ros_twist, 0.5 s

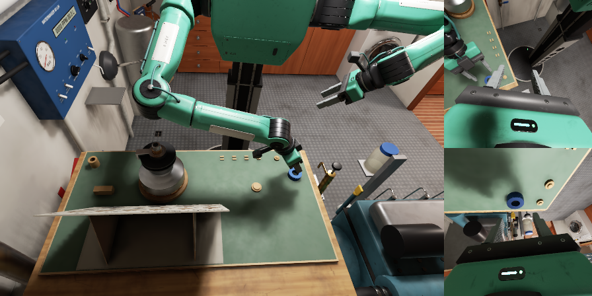R 432 179 1007, -21 49 -85, -93 -38 1, 64. L 305 240 1196, -25 -60 -76, -92 38 1, 59. Base. Camera 980 -78 1685, -65 0 -76, -7 100 6

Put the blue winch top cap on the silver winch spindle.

right_twist: {linear: {x: -0.006, y: 0.038, z: -0.055}, angular: {x: 0.00, y: 0.00, z: 0.01}}
right_gripper: {position: 0.064}
left_twist: {linear: {x: 0.000, y: 0.000, z: 0.000}, angular: {x: 0.00, y: 0.00, z: 0.00}}
left_gripper: {position: 0.059}
cmd_vel: {linear: {x: 0.000, y: 0.000}, angular: {z: 0.000}}
